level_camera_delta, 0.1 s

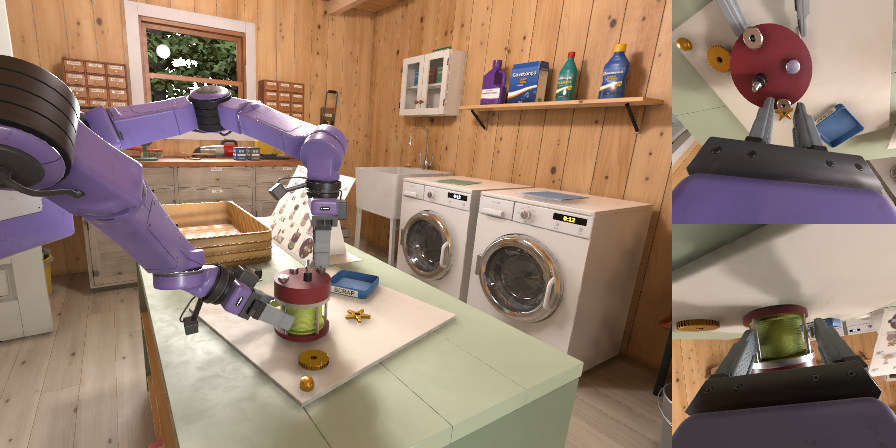R -103 342 681, 70 56 44, -53 0 85, 80. L -21 241 724, 0 100 0, -13 0 99, 29. Base. Camera 394, 1 23 97, 100 -4 0

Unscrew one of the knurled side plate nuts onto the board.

R500500500500500500490 L500517500500502500500 B500500500
